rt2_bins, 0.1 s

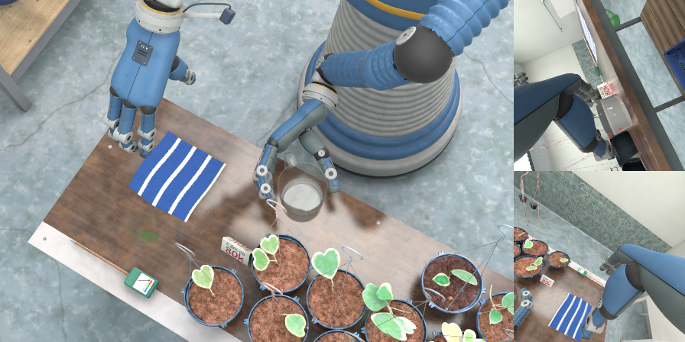R 757 -242 1103, 0 0 -100, 100 0 0, 154, tips 26 -17 196, 37 167 199, 7 168 200, -22 168 194. L 672 39 783, 72 66 -22, -68 73 0, 130, tips 26 4 198, 37 -152 199, 7 -153 199, -22 -153 194. Camera 1151 285 2351, -28 -22 -93, -51 86 -5

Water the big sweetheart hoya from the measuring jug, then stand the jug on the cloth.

0 128 128 128 128 128 128 0 128 128 128 128 128 128 128 128 128 128 128 128 128 129 129 128 128 128 44 128 130 127 128 129 128 128 128 128 128 128 128
